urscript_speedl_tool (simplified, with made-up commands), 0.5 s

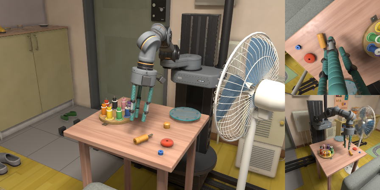R -20 456 934, -15 98 -14, -92 -9 37, 40. Base. Camera 550, 0 36 93, 100 0 0

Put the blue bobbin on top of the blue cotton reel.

speedl(in_tool([0.122, -0.194, 0.074, -0.10, 0.28, -0.21]), a=5)
rq_move(175)
set_base([0.000, 0.000, 0.000])
